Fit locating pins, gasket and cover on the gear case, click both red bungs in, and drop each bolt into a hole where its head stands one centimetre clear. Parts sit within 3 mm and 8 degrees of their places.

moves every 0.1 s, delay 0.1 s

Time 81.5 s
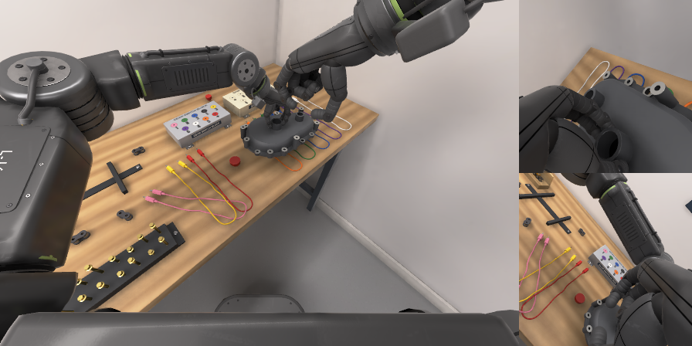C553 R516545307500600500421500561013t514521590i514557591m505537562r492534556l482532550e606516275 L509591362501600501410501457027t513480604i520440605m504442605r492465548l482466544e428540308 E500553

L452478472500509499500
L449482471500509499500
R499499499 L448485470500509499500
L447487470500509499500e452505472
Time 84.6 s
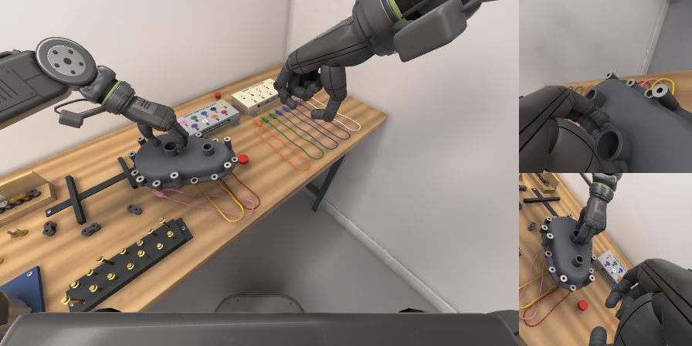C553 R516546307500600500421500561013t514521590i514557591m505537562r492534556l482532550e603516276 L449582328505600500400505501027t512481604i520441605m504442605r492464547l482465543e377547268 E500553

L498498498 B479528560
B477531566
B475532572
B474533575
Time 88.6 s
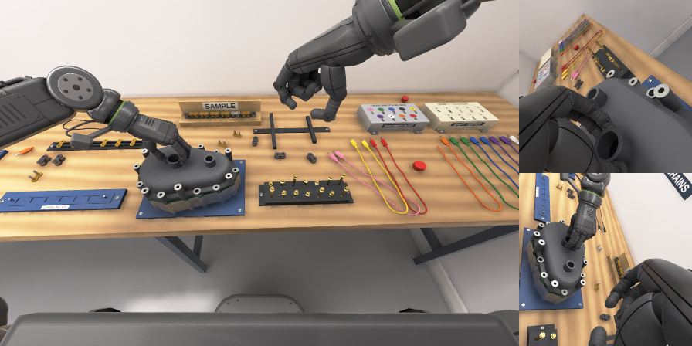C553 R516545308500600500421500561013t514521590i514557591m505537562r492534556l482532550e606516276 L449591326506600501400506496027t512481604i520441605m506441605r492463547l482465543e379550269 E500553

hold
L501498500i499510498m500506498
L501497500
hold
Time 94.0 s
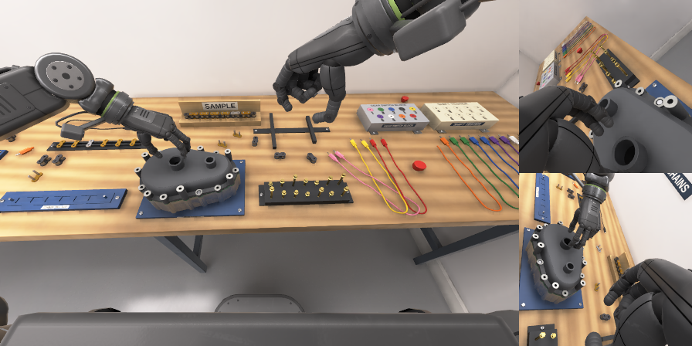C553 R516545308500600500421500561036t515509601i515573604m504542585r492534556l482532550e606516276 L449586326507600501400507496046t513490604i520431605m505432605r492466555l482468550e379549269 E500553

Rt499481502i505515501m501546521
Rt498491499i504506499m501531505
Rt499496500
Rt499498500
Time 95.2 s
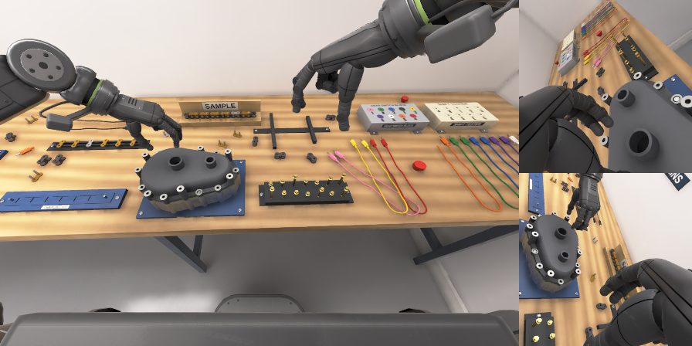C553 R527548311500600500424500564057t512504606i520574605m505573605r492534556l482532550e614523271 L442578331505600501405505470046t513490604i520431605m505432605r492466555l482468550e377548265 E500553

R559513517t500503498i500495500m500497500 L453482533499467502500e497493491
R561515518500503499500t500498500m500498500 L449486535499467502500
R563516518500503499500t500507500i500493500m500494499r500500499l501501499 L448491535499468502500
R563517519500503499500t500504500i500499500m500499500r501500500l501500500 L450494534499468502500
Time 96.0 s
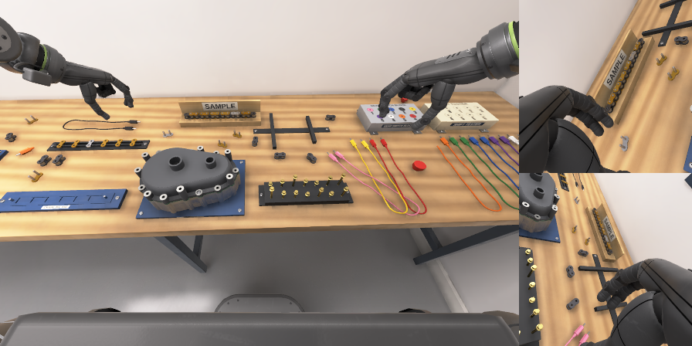C553 R571560325499600500428500570046t513510605i520569605m505568605r492534556l482533550e627544252 L412573353501600500453501412046t513490604i520431605m505432605r492466555l482468550e377545264 E500553

R561525518500503499500t500499500l500500499 L495501503500490501500
R560528518500503499500l500499500
R558529517
R555531516501503500500 L500499499
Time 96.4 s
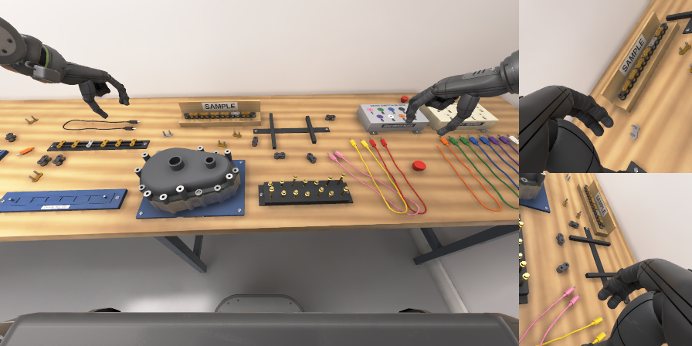C553 R592570331499600499431500572047t513510605i520569605m505569605r492534556l482532550e628549248 L411573354501600500461500408046t513490604i520431605m505432605r492466555l482468550e377545264 E500553

R551532515501503499500
R547534514501503499500l500501500
R542535513
R537536511500502499500
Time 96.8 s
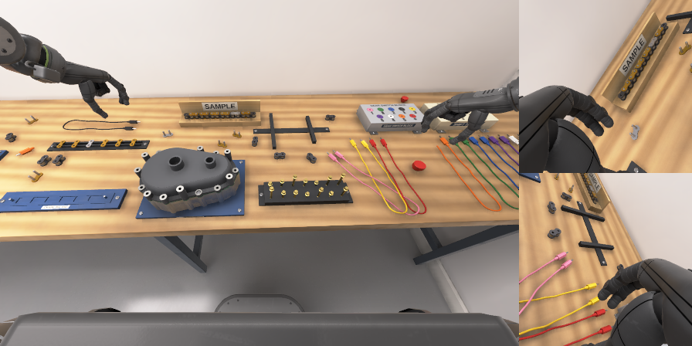C553 R609582336499600500433500574047t513510605i520569605m505569605r492534556l482533550e629551248 L411573354501600500461500408046t513490604i520431605m505432605r492466555l482468550e377545264 E500553

R532536510500503499500e499500507 Le501500501
R527536508
R521535506501503499500
R517535504
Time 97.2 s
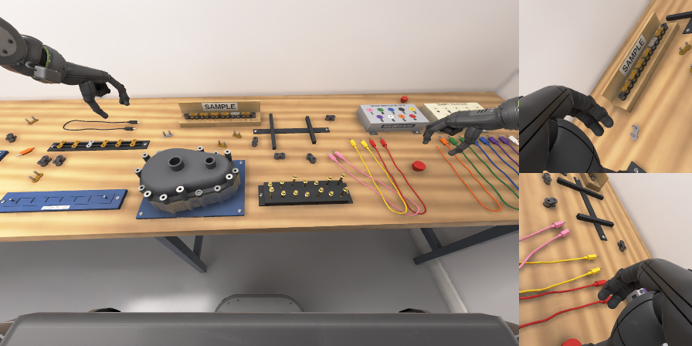C553 R620596340500600499435500576047t513510605i520569605m505569605r492534556l482533550e628552250 L411573354501600500461500408046t513490604i520431605m505432605r492466555l482468550e376546264 E500553

R512534503501502499500
R508531502
R505524501500501500500
R503516500500501500500
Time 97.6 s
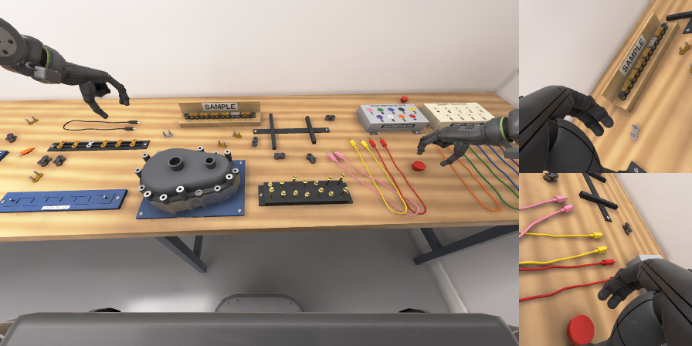C553 R623607341500600500436500577047t513510605i520569605m505569605r492534556l482533550e628554252 L411573354501600500461500408046t513490604i520431605m505432605r492466555l482468550e376546264 E500553

R501508500
R500503499
hold
hold
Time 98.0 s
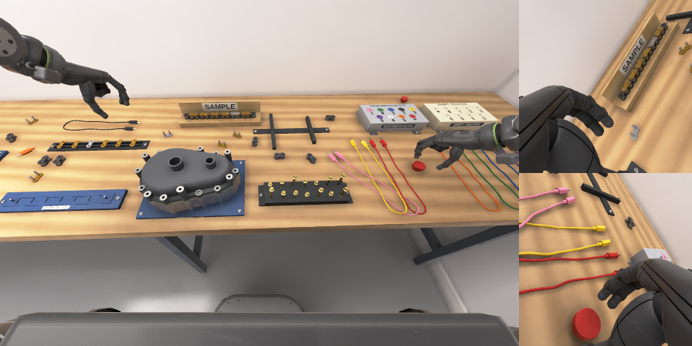C553 R624609341500600500437500577047t513510605i520569605m505569605r492534556l482533550e628554253 L411573354501600500461500408046t513490604i520431605m505432605r492466555l482468550e376546264 E500553

hold
R500499499
L499500499
hold
R500499499
L499500499
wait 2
R500503500
R499508501
R498514503
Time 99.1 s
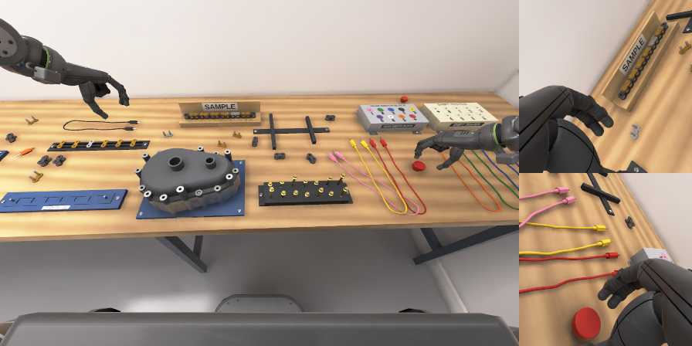C553 R624610341500600500437500577047t513510605i520569605m505569605r492534556l482533550e628554253 L410573354501600500461500408046t513490604i520431605m505432605r492466555l482468550e376546264 E500553

R497517503
R498516502
R499511501t500503500i500497500m500498500
R499506500t500505500i500495500m500495500
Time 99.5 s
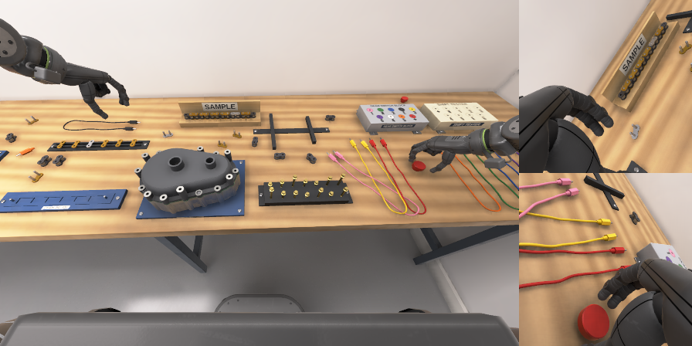C553 R623616342500600500437500577047t513510605i520569605m505569605r492534556l482533550e627555255 L410573354501600500461500408046t513490604i520431605m505432605r492466555l482468550e376546264 E500553

Ri500495500
Rt500505500i500495500m500495500
Rt500504500i500495500m500496500
R500499499t500504500i500495500m500496500
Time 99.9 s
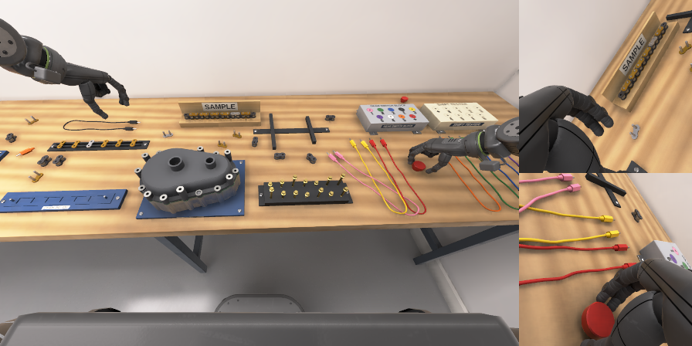C553 R623617343500600500437500577035t513515605i520563605m505563605r492534556l482533550e627555255 L410573354501600500461500408046t513490604i520431605m505432605r492466555l482468550e376546264 E500553

Rt500505500i500495500m500496500
Rt500505500i500495500m500496500
Rt500500499i499500500m500496500
Rt500504499i499498500m500499500r500500499
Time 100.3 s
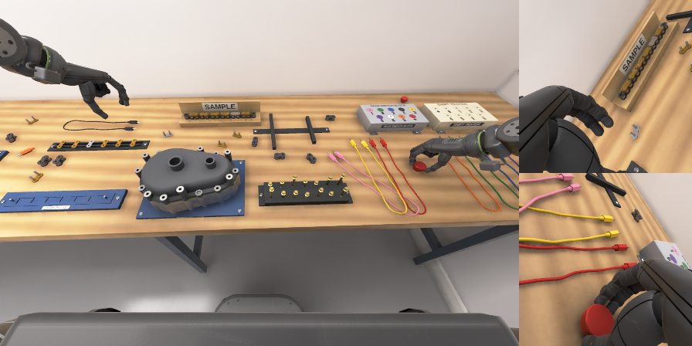C553 R623617343500600500437500577029t513518605i520559606m505559605r492534556l482533550e627555255 L410573354501600500461500408046t513490604i520431605m505432605r492466555l482468550e376546264 E500553

Rt501510498i499496499m500498499r500500498l500500499
Rt501514497i500494498m500496498r500500497l500500498
Rl501500498
R499495499t501513497i499493498m500495498r500500498l501500498
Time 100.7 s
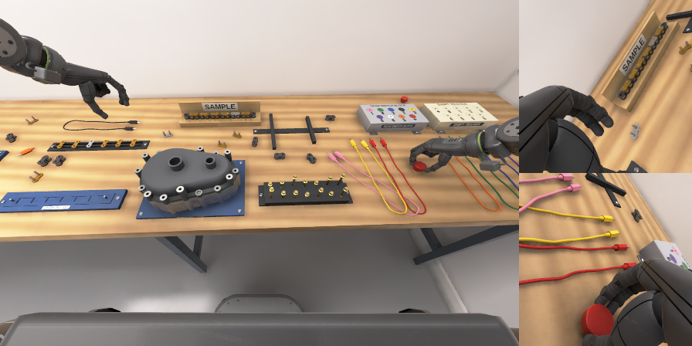C553 R623617342500600500437500577027t513519604i520559605m505559605r492534554l482533549e627555255 L410573354501600500461500408046t513490604i520431605m505432605r492466555l482468550e376546264 E500553

R498490499r500500498l501500498
R495482498i499493499r500500498l500500498
R491474498r500500498l500500498
R483470497500499500500
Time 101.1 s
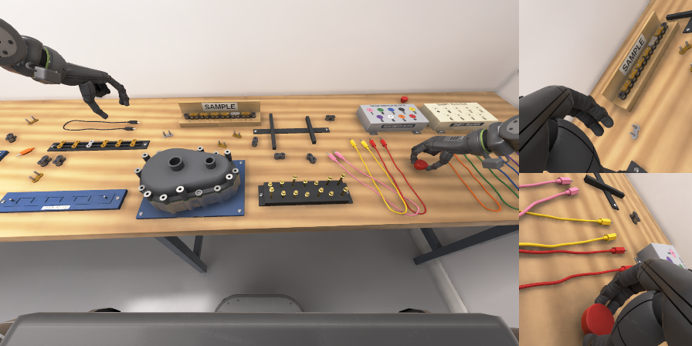C553 R622613342500600500437500577027t513519604i520559605m505559605r492534551l482533546e627554254 L410573354501600500461500408046t513490604i520431605m505432605r492466555l482468550e376546264 E500553

R474468497r500500498l500500498
R465471496500498500500
R457473495
R451477494r500501498l500501499
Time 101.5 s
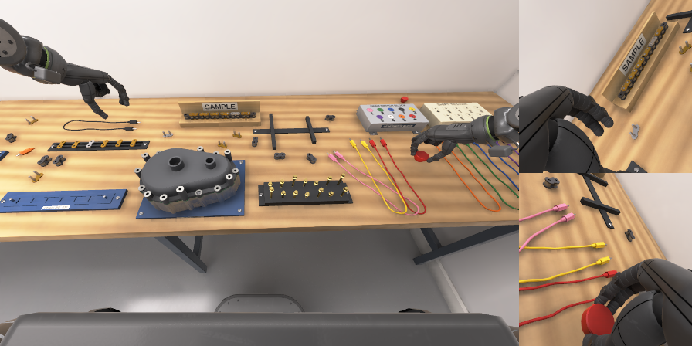C553 R613602342500600500436500577027t513519604i520559605m505559605r492533549l482533544e628553251 L410573354501600500461500408046t513490604i520431605m505432605r492466555l482468550e376546264 E500553

R446479494500499501500e500493500 Le501500501
R442481493500498501500e498493505
R438483493e497491509 Le501497501
R435485492
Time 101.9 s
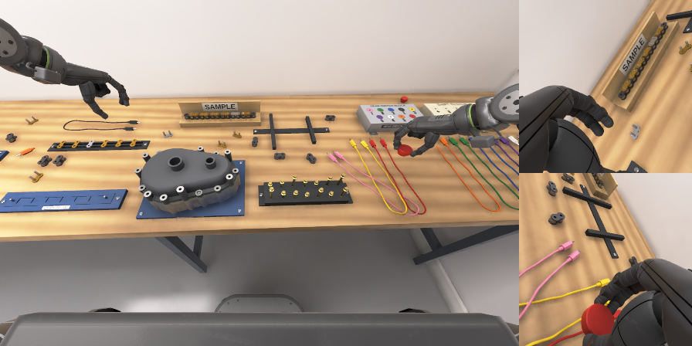C553 R594595340500600500435500576027t513519604i520559605m505559605r492534548l482534544e628551252 L410573354501600500461500408046t513490604i520431605m505432605r492466555l482468550e377546264 E500553

R433486492500499500500t501512498r499501499l500501499
R432488492
R432489492500498501500
R431490492e486482532
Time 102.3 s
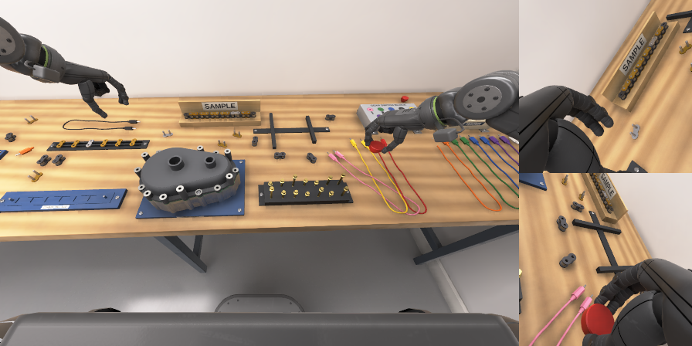C553 R570590338501600500434501575027t513519605i520559605m505559605r491535547l482535543e625546260 L410573354501600500461500408046t513490604i520431605m505432605r492466555l482468550e377545264 E500553

R431491492e482482537
R431492492500499501500e477479540
R431493492
R431494492500499501500
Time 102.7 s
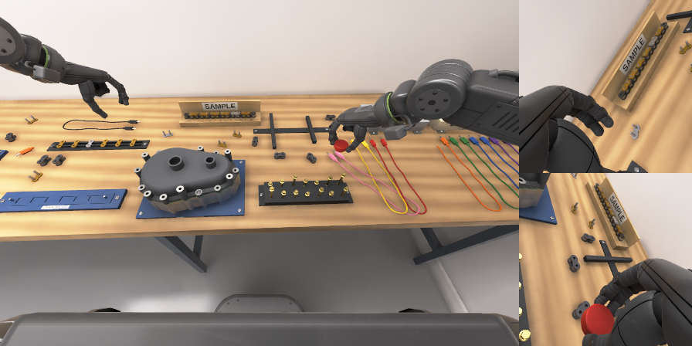C553 R545587335500600500432500574027t513519605i520559605m505559605r491535547l482535543e618539273 L411573354501600500461500408046t513490604i520431605m505432605r492466555l482468550e377545264 E500553

R431494492
R431494491500499501500e456481544
R431495492e451480542
R431495492501499500500
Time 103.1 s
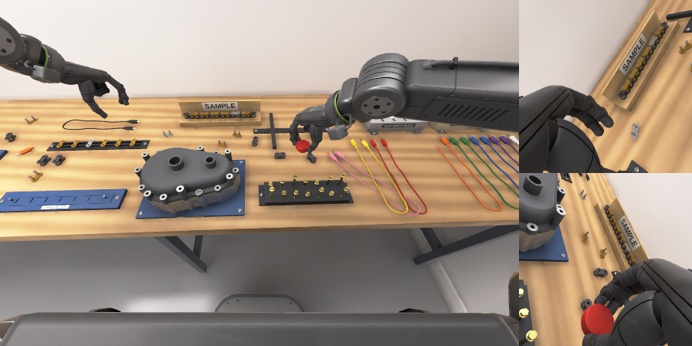C553 R521585333500600500432501573027t513519605i520559605m505559605r491535547l482535543e604532288 L411573354501600500461500408046t513490604i520431605m505432605r492466555l482468550e377545263 E500553

R431496492501498500500
R432496492
R434497492e441491527
R437497493500499501500e442491521
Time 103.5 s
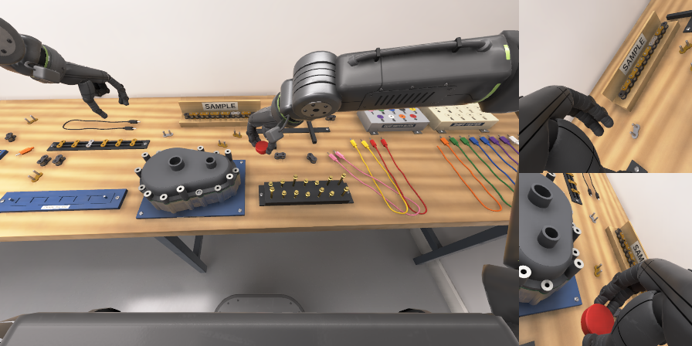C553 R496584330501600500430501572027t513519605i520559605m505559605r491535547l482535543e583528301 L411573354501600500461500408046t513490604i520431605m505432605r492466555l482468550e377545263 E500553

R439497493
R442498493
R445499494501499501500
R448498495
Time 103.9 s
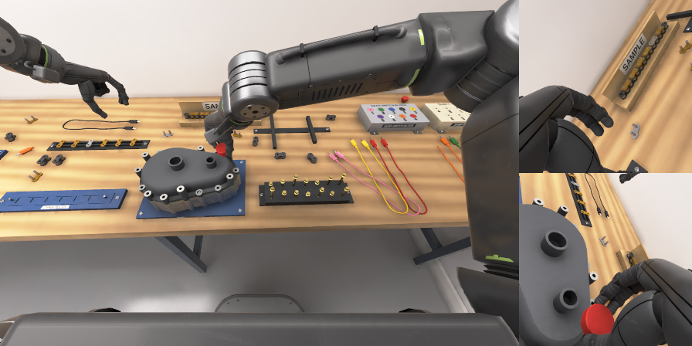C553 R474583328501600500430501571027t513519605i520559605m505559605r491535547l482535543e563526306 L411573354501600500461500408046t513490604i520431605m505432605r492466555l482468550e377545263 E500553

R451498495501499501500e452502503
R456499495500498501500e456503501
R461500496e463509501
R471500497e473515503
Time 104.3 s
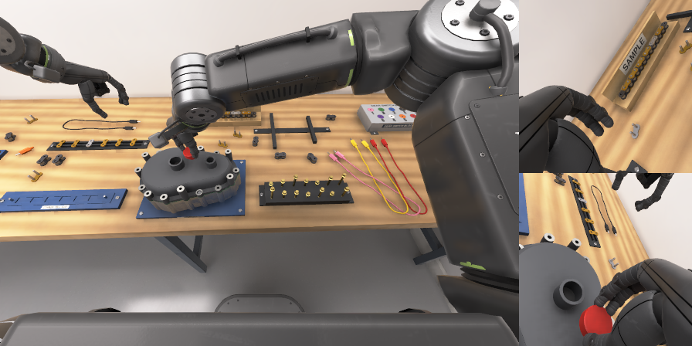C553 R457583326501600500428501570026t513520605i520558605m505559605r491535547l482535543e547527307 L411573354501600500461500408046t513490604i520431605m505432605r492466555l482468550e377545263 E500553

R481500498500499501500e482515503
Re491509502
hold
R501499499
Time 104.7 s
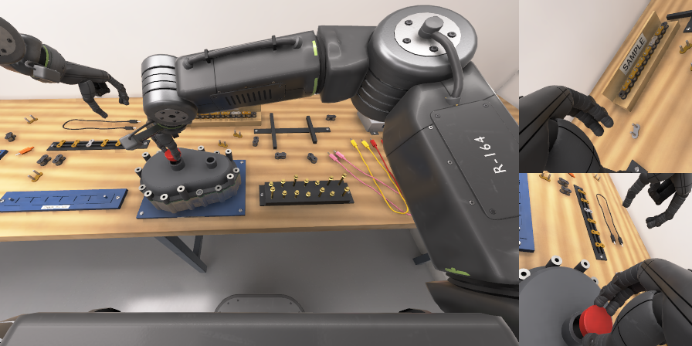C553 R450584326500600499427501569026t513520605i520558605m505559605r491535547l482535543e543531307 L411573354501600500461500408046t513490604i520431605m505432605r492466555l482468550e377544263 E500553

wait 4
R502500499
hold
hold
hold
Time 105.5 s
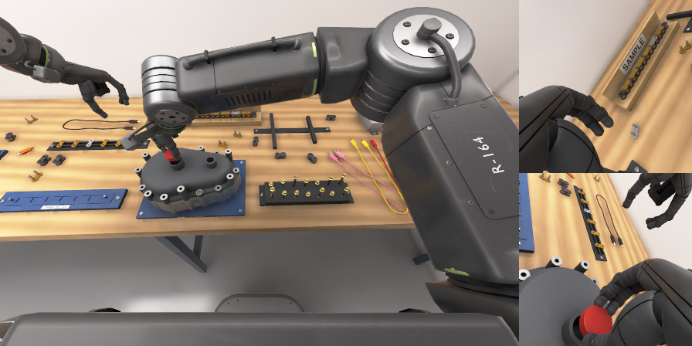C553 R450584326500600500427500569026t513520605i520558605m505559605r491535547l482535543e543531307 L411573354501600500461500408046t513490604i520431605m505432605r492466555l482468550e377545263 E500553

R501500500
R501502500e499507502
R500505500e498510503
R500506500e498512503
R500506500e499512503
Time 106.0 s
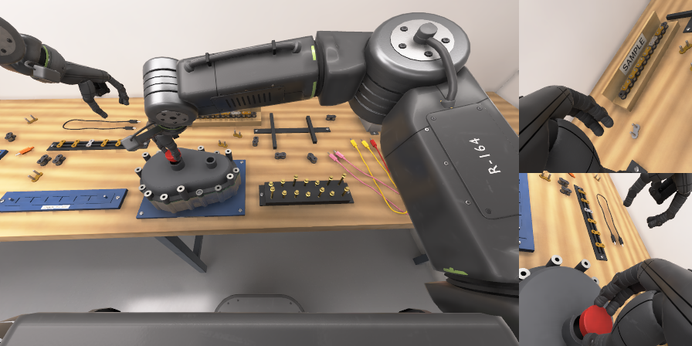C553 R450585326500600500427500569026t513520605i520558605m505559605r491535547l482535543e543533308 L411573354501600500461500408046t513490604i520431605m505432605r492466555l482468550e377545263 E500553

R501506499e499513503
R501506499e500512503
R502507499e500513503
Re499509502
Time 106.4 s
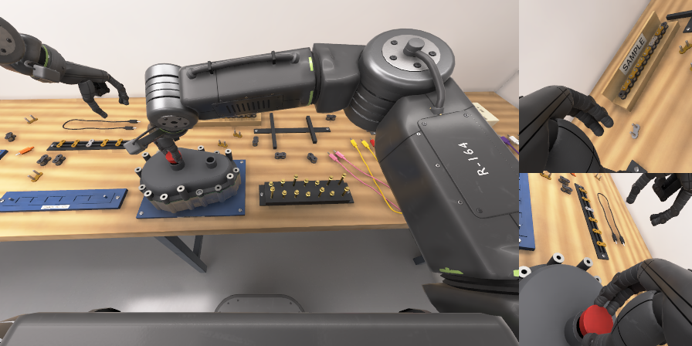C553 R449587326500600500427500569026t513519605i520558605m505558604r491535547l482535543e543537309 L411573354501600500461500408046t513490604i520431605m505432605r492466555l482468550e377545264 E500553

R501498500e499497499
hold
Rt499513497m500496500r500501500
hold
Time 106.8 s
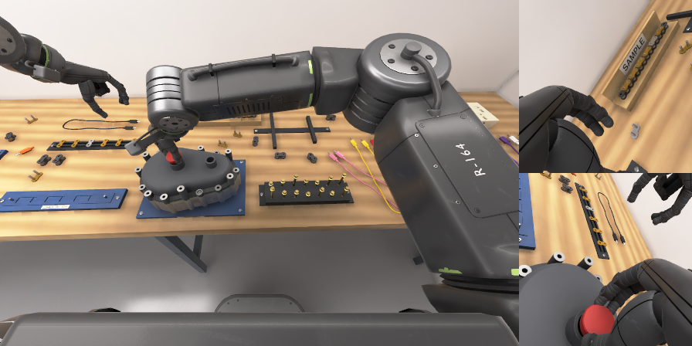C553 R450587326500600500427500569027t513519605i520558605m505559604r491535547l482535543e543536309 L411573354501600500461500408046t513490604i520431605m505432605r492466555l482468550e377544264 E500553

hold
hold
Rt501506499i500497499m500497499
Rt501500500i500499500m500499500
